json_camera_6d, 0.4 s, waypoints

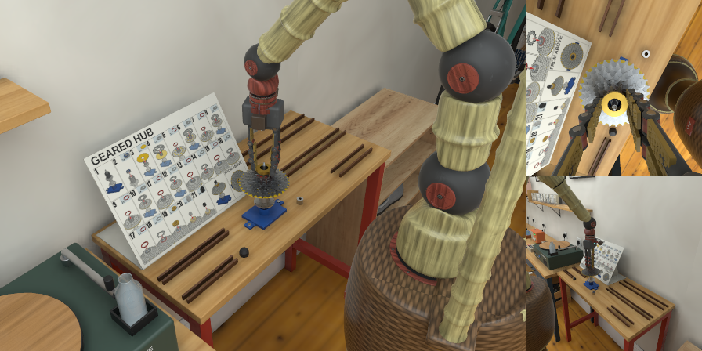R 2 -30 1282, 1 80 60, 97 14 -21, 38. Base. Camera 919, -1 -80 -60
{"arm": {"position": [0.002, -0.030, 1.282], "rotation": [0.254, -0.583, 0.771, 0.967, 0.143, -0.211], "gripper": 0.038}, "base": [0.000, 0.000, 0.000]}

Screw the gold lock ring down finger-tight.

{"arm": {"position": [0.002, -0.031, 1.281], "rotation": [0.891, -0.282, 0.355, 0.453, 0.531, -0.716], "gripper": 0.029}, "base": [0.000, 0.000, 0.000]}
